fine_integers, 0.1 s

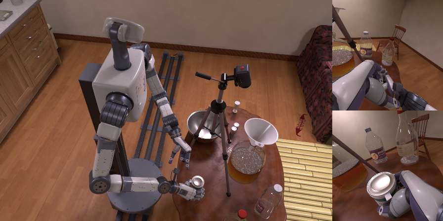R 468 -216 72, 46 68 -58, 82 -57 -1, 56, tips 16 10 125, 21 80 125, 3 83 125, -13 81 122, -28 78 109. L 359 -210 259, -12 -71 -69, -99 17 0, 53, tips 15 1 126, 15 -92 127, 6 -44 74, -10 -40 66, -22 -39 59. Base. Camera 423 -897 1424, -13 66 -74, 98 18 0
46823,-21592,7168,-21784,-11412,-11233,5598,1578,1036,12461,2057,7962,12530,347,8308,12503,-1321,8135,12150,-2774,7824,10943,35938,-20962,25876,15735,-18727,6725,5340,1532,82,12556,1505,-9154,12749,649,-4361,7388,-1005,-4003,6579,-2170,-3890,5913,0,0,0

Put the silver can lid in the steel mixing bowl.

45459,-22189,9568,-21643,-11580,-11159,3967,1829,5048,11456,2007,5572,12034,381,7048,12300,-1260,7473,12072,-2770,7605,10944,35798,-20981,25276,15735,-18732,6729,5056,1532,-818,12656,1505,-8854,12849,649,-4361,7288,-1005,-4003,6479,-2149,-3888,5891,-4,14,-1
